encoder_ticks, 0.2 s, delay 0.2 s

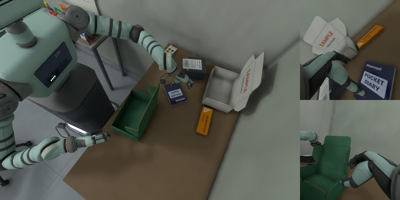R joints 2 41 -1 140 59 -41 47, 430 -164 922, 35 73 -59, 85 1 52, 41, tips 13 13 104, 18 66 105, 4 66 106. L joints 66 45 -38 85 62 -98 82, 670 229 876, 4 5 -100, -98 -21 -5, 81, tips 13 11 103, 18 -88 105, 4 -90 106. Torso joints 178. Base. Camera 670 -224 1574, -16 40 -90, 92 39 1
2065,2517,2042,3646,2722,1579,2587,41,13,13,104,18,66,105,4,66,106,2796,2554,1619,3015,2756,935,2976,81,13,11,103,18,-88,105,4,-90,106,178,0,0,2048

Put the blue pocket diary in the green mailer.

2064,2516,2042,3648,2721,1578,2587,41,13,12,104,18,65,106,4,66,105,2879,2423,1599,2752,2677,938,3096,81,13,11,104,18,-89,105,4,-90,106,178,0,0,2048
